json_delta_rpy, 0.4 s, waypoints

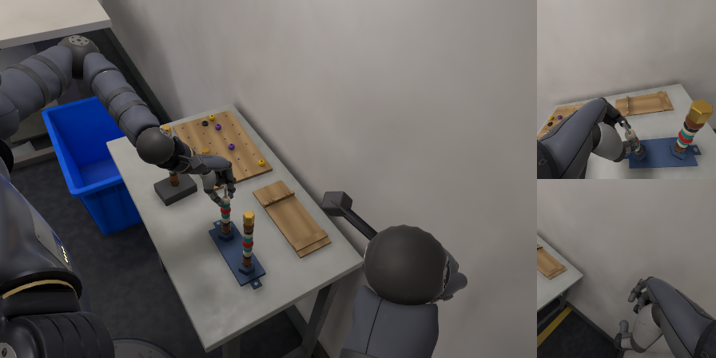R 478 -391 385, 0 0 -100, 100 0 0, 21, tips 16 22 106, 17 73 107, 6 44 74, -10 40 66, -22 39 59. L 475 44 164, 6 -35 -93, -98 -18 0, 8, tips 17 -30 124, 15 -61 126, 7 -45 62, -10 -43 56, -22 -41 51. Base. Camera 143 -465 895, 45 50 -74, 78 -62 6

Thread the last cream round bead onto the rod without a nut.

{"right": {"position": {"x": 0.3, "y": 0.1, "z": -0.2}, "thumb": {"thumb_x": 0.2, "thumb_y": 0.7, "thumb_z": -0.2}, "index": {"index_x": 0.6, "index_y": 0.2, "index_z": 0.0}, "middle": {"middle_x": 0.0, "middle_y": -0.1, "middle_z": -0.5}, "ring": {"ring_x": -0.1, "ring_y": 0.1, "ring_z": -0.5}, "little": {"little_x": 0.7, "little_y": -0.7, "little_z": 0.1}}, "left": {"position": {"x": -0.7, "y": 0.3, "z": -1.2}, "rotation": {"roll": 0.0, "pitch": 0.1, "yaw": 0.0}, "grip": 0.00, "thumb": {"thumb_x": 0.0, "thumb_y": -4.0, "thumb_z": -1.0}, "index": {"index_x": 1.0, "index_y": 2.0, "index_z": -1.0}, "middle": {"middle_x": 0.0, "middle_y": 0.0, "middle_z": 1.0}, "ring": {"ring_x": -0.1, "ring_y": -0.3, "ring_z": -0.2}, "little": {"little_x": 0.4, "little_y": 0.0, "little_z": 0.0}}}
